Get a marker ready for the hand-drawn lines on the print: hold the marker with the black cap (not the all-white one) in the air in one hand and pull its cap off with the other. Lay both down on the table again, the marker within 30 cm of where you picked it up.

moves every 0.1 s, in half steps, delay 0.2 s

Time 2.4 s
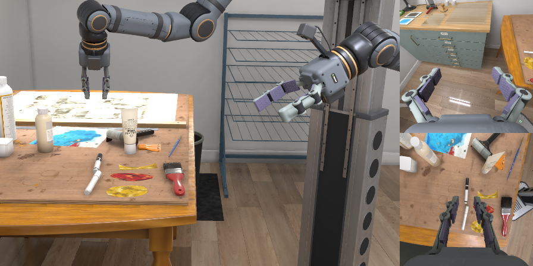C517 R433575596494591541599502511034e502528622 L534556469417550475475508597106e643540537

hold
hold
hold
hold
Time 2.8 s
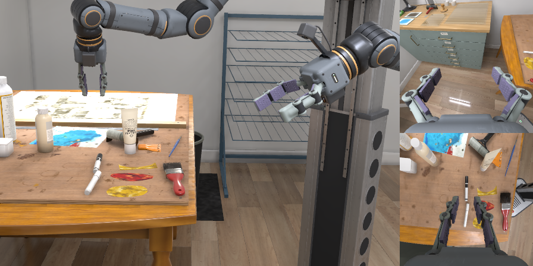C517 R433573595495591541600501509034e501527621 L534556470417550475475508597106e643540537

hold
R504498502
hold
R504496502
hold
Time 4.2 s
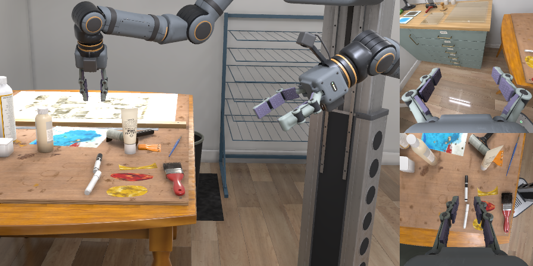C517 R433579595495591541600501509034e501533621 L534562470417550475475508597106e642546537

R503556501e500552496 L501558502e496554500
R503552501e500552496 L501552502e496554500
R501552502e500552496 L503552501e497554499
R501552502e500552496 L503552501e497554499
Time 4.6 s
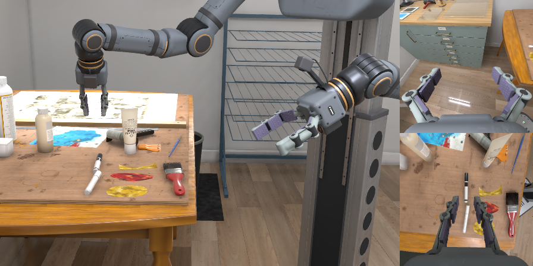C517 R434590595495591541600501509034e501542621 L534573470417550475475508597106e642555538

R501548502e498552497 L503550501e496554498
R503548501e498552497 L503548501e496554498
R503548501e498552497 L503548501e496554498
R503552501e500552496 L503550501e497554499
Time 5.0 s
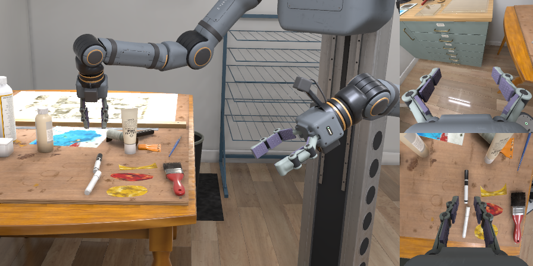C517 R433599595495591541600501509034e501551621 L534582470417550475475508597106e642564537

R503552501e500552496 L501552502e496554500
R501550502e500552496 L501552502e496554500
R501550502e498552497 L501552502e497554499
R501548502e498552497 L503548501e498554497
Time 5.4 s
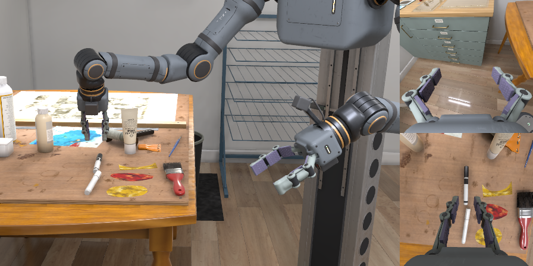C517 R434608595495591541600501509034e501560621 L534590470417550475475508597106e642573538

R503540501e498552497 L503540501e499554494
R503528501e498542497 L503528501e499542494
hold
hold
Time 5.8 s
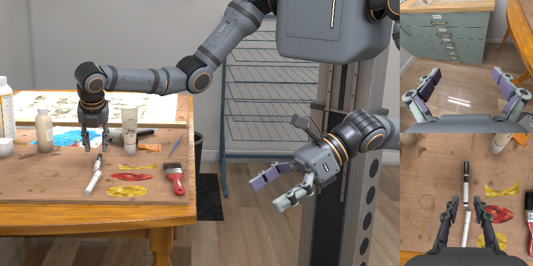C517 R434615595495591541600501509034e501569621 L534598470417550475475508597106e643581537

R501500502 L501500502
hold
hold
R501502502
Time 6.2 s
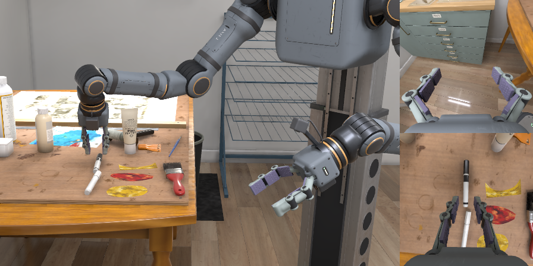C517 R433616595495591541600501509034e501570621 L534598470417550475475508597106e642582537

R501516509
R499534514
R498546523
R498548523
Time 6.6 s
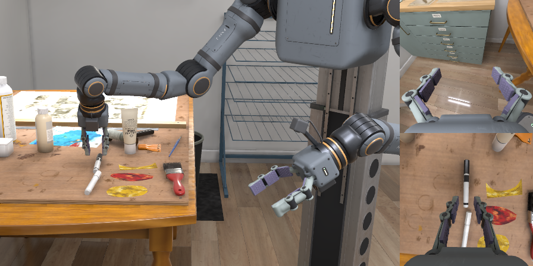C517 R433618596495591541600501509034e501570622 L534599470417550475475508597106e642582537

R498542520
R499536517
R501528513
R502520511
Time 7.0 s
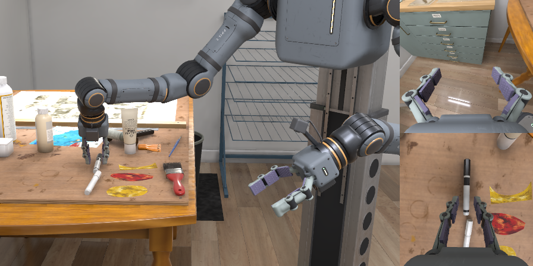C517 R433626599495591541600501509034e502570623 L534599470417550475475508597106e642582537

R501510506
hold
hold
R501498502500500500476
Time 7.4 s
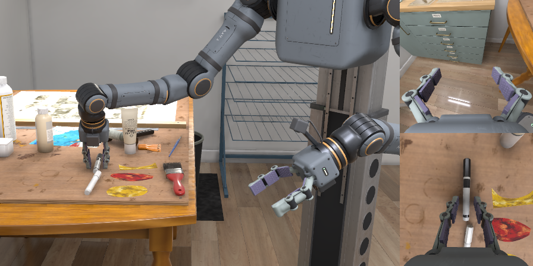C517 R432629601495591541600501509034e502571624 L534599470417550475475508597106e642582537

hold
hold
hold
hold
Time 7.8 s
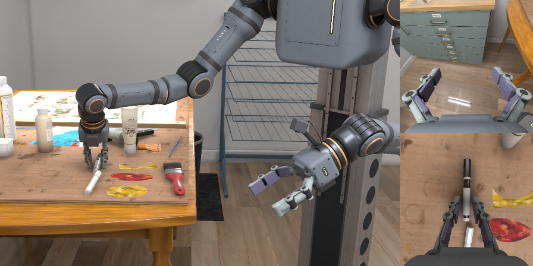C517 R432629601495591541600501509014e502571624 L534599470417550475475508597106e642582537

hold
R503498501501500502497
R503498501501500502497
hold
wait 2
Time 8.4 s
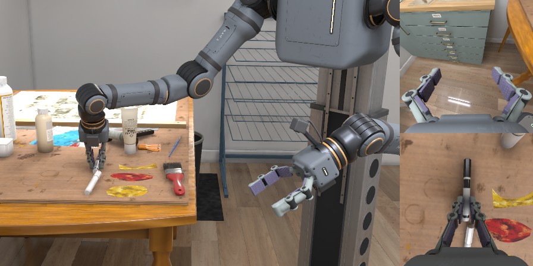C517 R432629601495591541600502509013e502571624 L534599470417550475475508597106e642582537

hold
R501492502497508499500 L495498508500504500500
R501484502494518499500 L488498515502506499500
R501480502493530500500 L480498521504510500500
R501480502491538501500 L475496527504514500493
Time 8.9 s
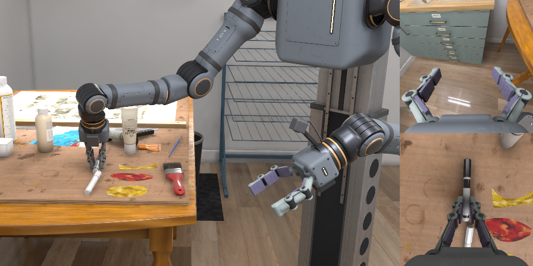C517 R432628601497591540600501505013e502570624 L533599471417550476477508597106e641583537

R501484502491544501500 L469494533504518500500
R503484501491546501500 L466494540504520500486
R503484498492548498500 L464492541504522500500
R505484497492548498500 L461492540504524500488
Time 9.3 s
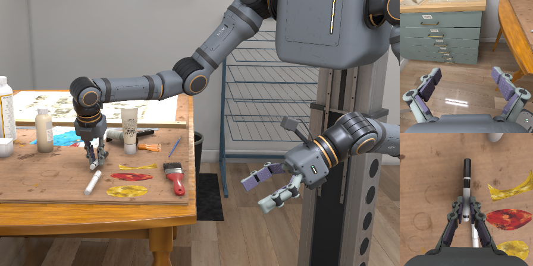C517 R432625601505593535598502482013e498568624 L528598475415551485486505599097e636584538

R504484495492548498500 L461492540504524500500
R506484494493548500500 L460492539504524500491
R505482492494548499500 L462494537503524501500
R505482490494548499500 L463494535503524501491
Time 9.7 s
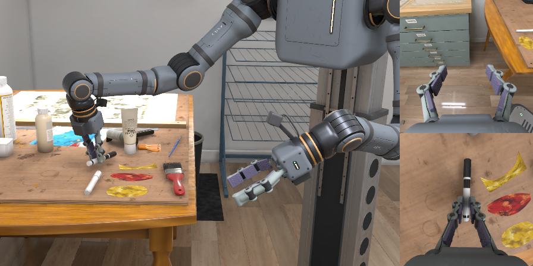C517 R433623600515595528590499455013e495565624 L521597482414551497499503600081e628585539

R507482489496548498500 L463494535503524501500
R506482487496548498500 L463496532503524501492
R508482486496548498500 L463496532503524501500
R508482486498548497500 L464496529503524501492
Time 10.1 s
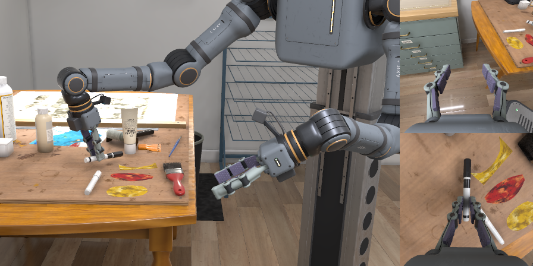C517 R433621598523595521574497432013e492562624 L515597488415551510513501599067e619585539

R508480483498548497500 L465496531503524501500
R509480480500548496500 L465498531501526502491
R508480479500548496500 L464498529501526502500
R510480478500548496500 L466500528501524502491
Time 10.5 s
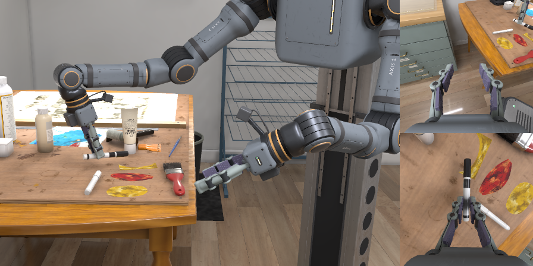C517 R434618595529595512552495415013e491560625 L508597493417551523526500596053e611583537

R510480478500548496500 L466498528503524501500
R510480475501548494500 L467498530503524501492
R512480474503548493500 L467498530502524499500
R513482471503548493500 L468500529500524500500
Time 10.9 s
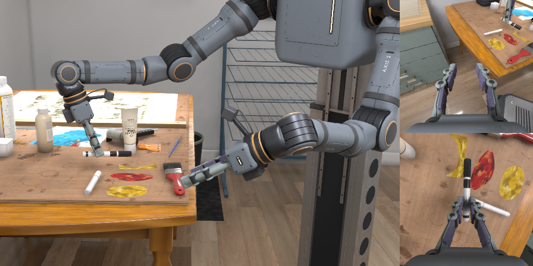C517 R435615591534594504526494404013e489558625 L502597498421550535540499592039e603580535

R515482467503548493500 L470500528500524500500
R516482464503548493500 L471500529501524502500
R517482463505548492500 L471498529503524501500
R520484460505548492500 L472498531503524501500
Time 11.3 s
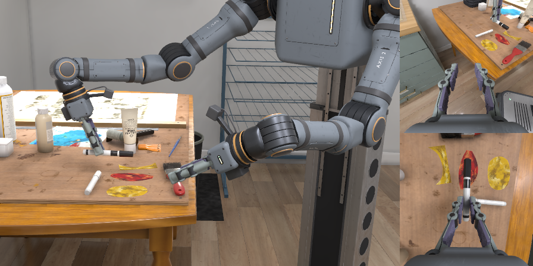C517 R437613586537593496498496400013e489558624 L496597502426550546552499585038e596577533

R522484456507548493500 L474500530502524499500
R526486454507548493500 L475500532502524499500
R530486449507548493500 L478500533502524499500
R535488446507548493500 L480500533502524499500
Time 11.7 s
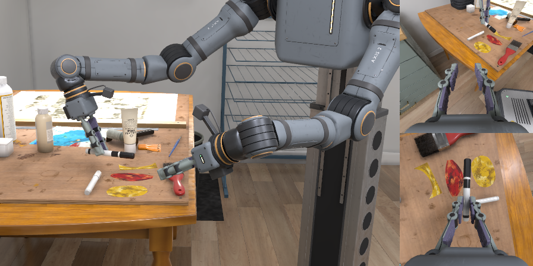C517 R440610579539591489471500404013e490559624 L491598507434549556564498577038e589572530

R540488440507548493500 L482502535502522499500
R547490436509548495500 L483502534501522497500
R558490427507548496500 L486504534502522496500
R568490423505548497500 L488504533502522496500
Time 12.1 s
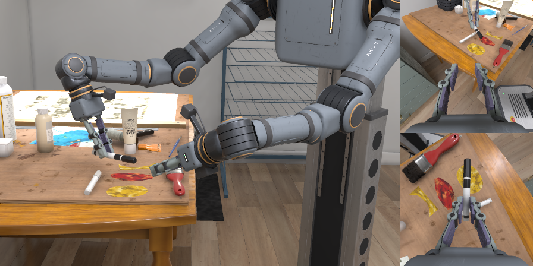C517 R446609569538591482446506416013e493563622 L487599513442549565574496568038e582567528

R579488418502548496500 L492506533502520496500
R586486419498546497500 L495504529501518497500
R584484430496540498500 L496504528501514497500
R571482444496532498500 L497506525501510497500
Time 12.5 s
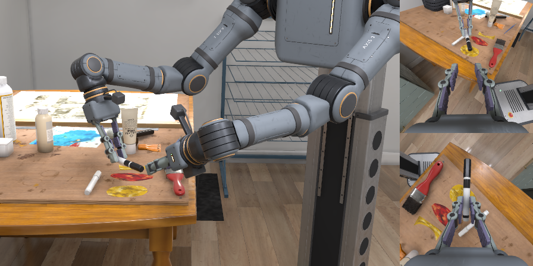C517 R458608556533591475425509434013e501570621 L484600518452549573581494558038e577560526

R547486466496522498500 L500504519
hold
hold
hold
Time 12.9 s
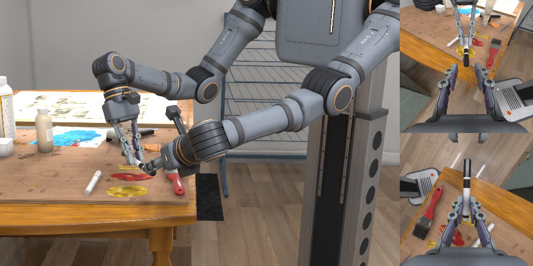C517 R467606549529590468416508446013e508574621 L484601522456549575584492554038e574557526

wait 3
L506496501
L507496500
hold
L506496501
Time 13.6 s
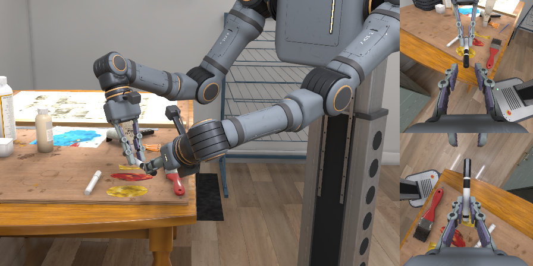C517 R467606549530590468416509446013e508574621 L484601522456549575584492554038e575558526

hold
hold
hold
L493504516500502500500
L484512531
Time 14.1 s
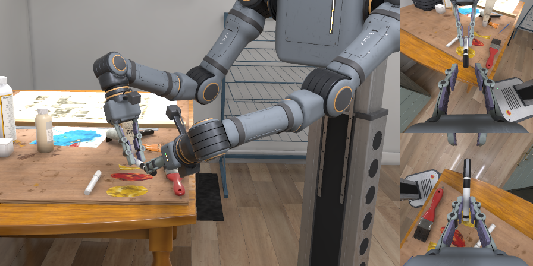C517 R467606549530590468416509446013e508574621 L484601522456549575584492554038e575558526

L477518540498504501500
L479518539
L486514530
L493510523
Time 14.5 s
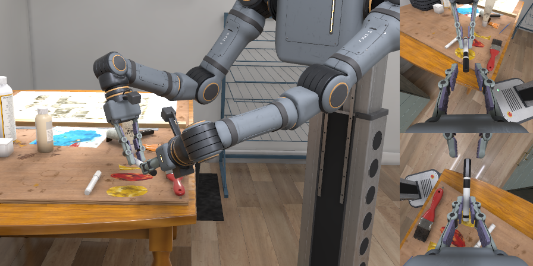C517 R467606549530590468416509446013e508574621 L480603527457550575585493553038e572555527

L498504513
hold
hold
R503498501500500500493 L504498502500500500462
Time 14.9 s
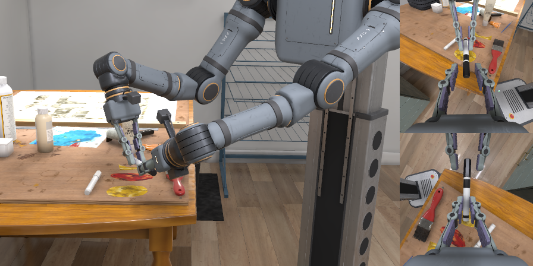C517 R467606549530590468416509446013e508574621 L479605530457550575585493553038e570554527

R503498501500500500493
R503498501500500500493
hold
hold
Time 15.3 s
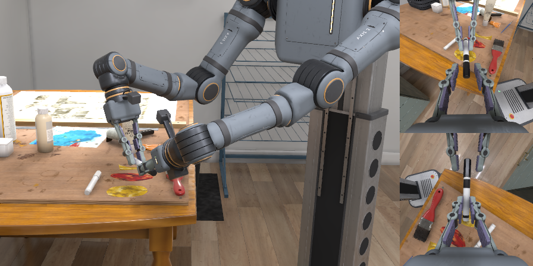C517 R467606549530590468416509446013e508574621 L478605530457550575585493553027e570554527

hold
hold
hold
hold
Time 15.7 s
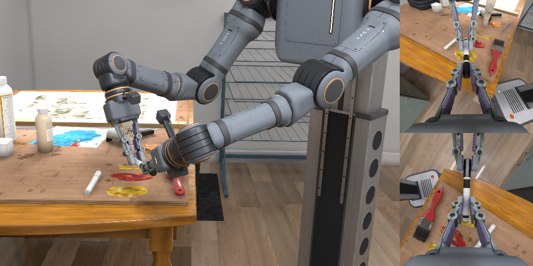C517 R467606549530590468416509446013e508574621 L478605530457550575585493553015e570554527

hold
L509496495
L513496490
L517496482
R501496502 L520496476
L523496469
L523494469
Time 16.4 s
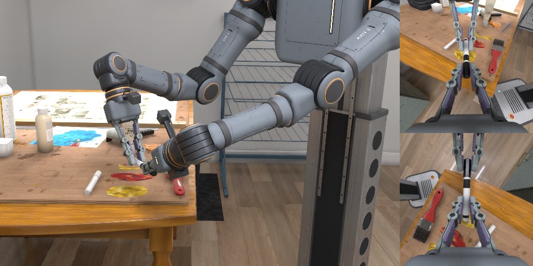C517 R467606548530590467416509446013e508574620 L479605529457549576585493553015e571554527

L515494486
L510496494
hold
hold
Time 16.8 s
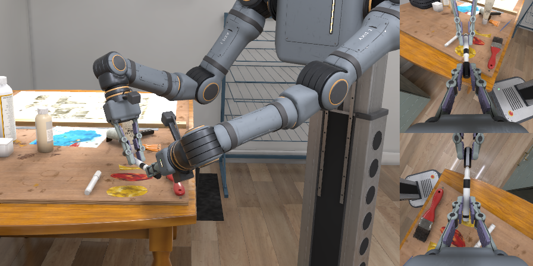C517 R467605548530590468416509446013e508574621 L482605524457550575585493553015e572554525

hold
R487500520501504502507 L506496501500500500506
R468504543500512504500 L506498501
R445508574500524507500 L507510507
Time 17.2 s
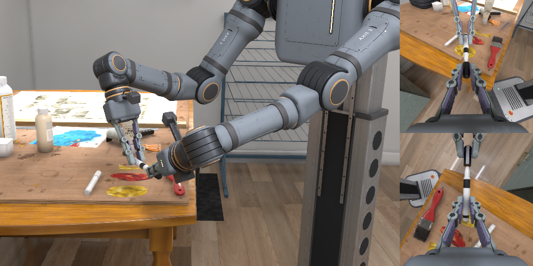C517 R466606549530590468416509446013e507574621 L482605524457550575585493553015e572554525

R429512591500534507500 L508526516
R419514601500542507500 L510542524499498503500
R415514602500546507500 L513554529
R415516599500548507500 L518560529499496506500
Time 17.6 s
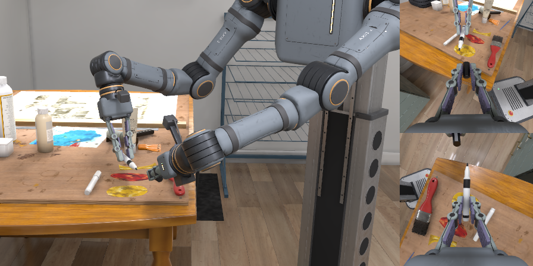C517 R455608562521591464408506461013e503572637 L482609526457550575585493553016e572555525

R415518595499550506500 L519562531499496506500
R416522592500550504500 L520558528499496506500
R415526590499550503500 L517552527499496506500
R418530588500548504500 L516548526499496506500
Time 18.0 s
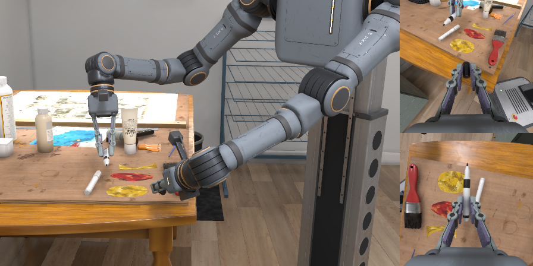C517 R440611578507591459401503489013e499565653 L485619531454549574584496554016e575559528

R423534585499544503500 L515542524499496506500
R432536580502540503500 L515536521499496506500
R440538574502536503500 L513530518
R451540565501532502500 L512524516499498503500
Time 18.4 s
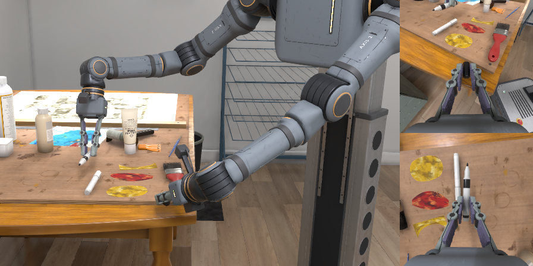C517 R427617592496591459401502515013e498559660 L487627535451548573583499556016e577563531

R463540558501526502500 L510520513499498503500
R473538547503522501500 L509514511
R483534537503516501500 L510510508
R490526525503510501500
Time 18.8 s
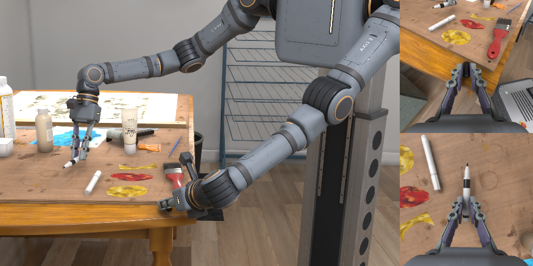C517 R419624603489591461405502531013e497559661 L488632537449547572582500557016e578565532

R496520517503506501500
hold
R502504503500502500500
R503500501
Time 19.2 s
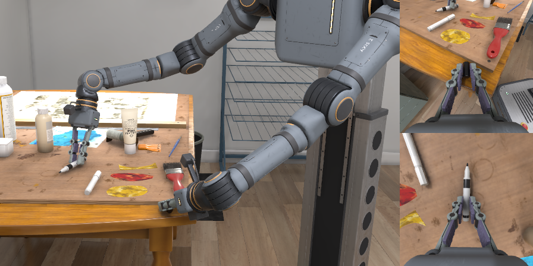C517 R417628606487592462406501535013e498560660 L488632537449547572582501558016e578565533

hold
hold
hold
hold
hold
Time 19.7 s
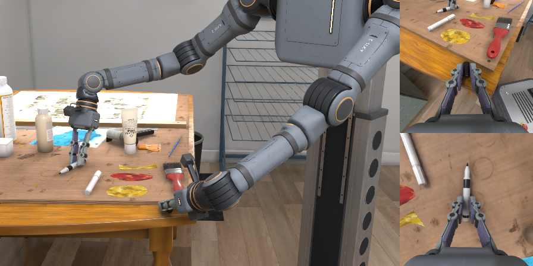C517 R417629606487592462407501536013e498560660 L488632537449547572582501558016e578565533

R502494499
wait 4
R504498500500500500515 L507500503500500500512
R503494501 L507496500
R505478504 L513484490
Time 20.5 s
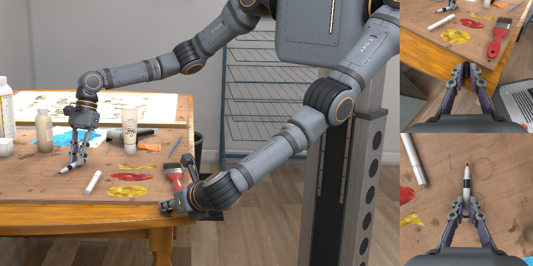C517 R417628606487592462407501536013e498560660 L488632537449547572582501558016e578565533

R505454509500500500510 L519464474500500500511
R508428514 L529442463
R510406520500500500519 L537422456500500500519
R511396521 L537408456
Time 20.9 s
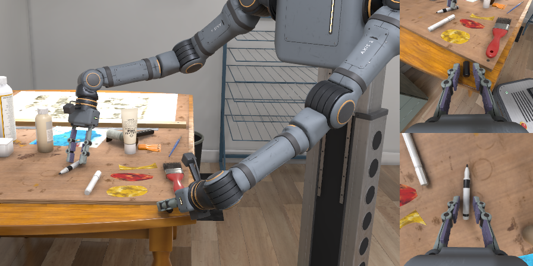C517 R417625607487592462407501536031e497556664 L489629535449547572582500558032e582569535

R511394521500500500533 L534404460500502500533
R512406519 L528412469
R510422513 L520426476
R508450509 L512452485
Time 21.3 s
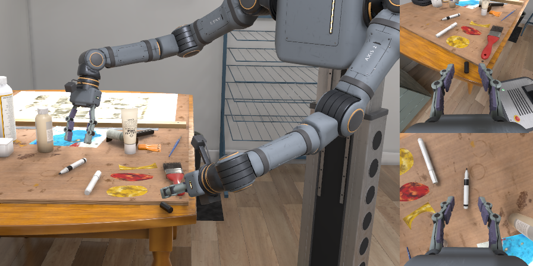C517 R418608610486592463407501536068e494541675 L495615528449548572582501558068e587573537

L506474494503500501500
R504490502
hold
hold
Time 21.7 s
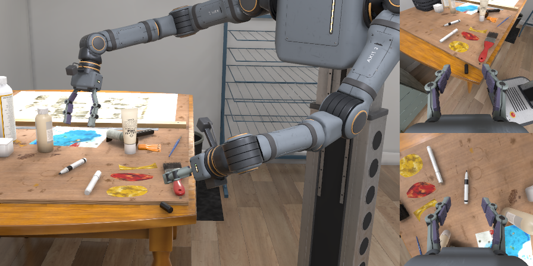C517 R419601611487592462407501536069e493532678 L497608525449547572582500557070e588574537

hold
R506496501
hold
hold
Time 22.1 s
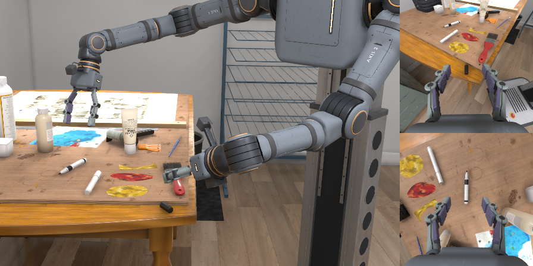C517 R419600611487592462407501536070e493533678 L497607525449547572582500558070e588574536

hold
hold
hold
hold
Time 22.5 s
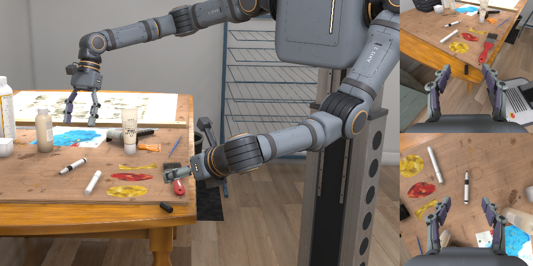C517 R419600611487592462407501536069e493532678 L497607525449547572582500557070e588574536

hold
hold
hold
hold
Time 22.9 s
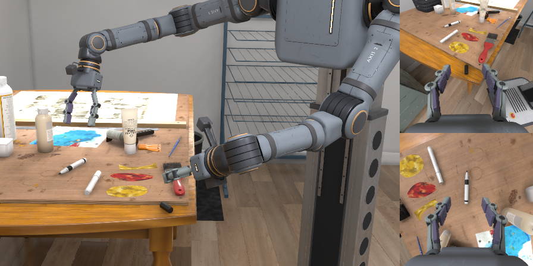C517 R419600611487592462407501536069e493532678 L497607525449547572582500557070e588574536

done
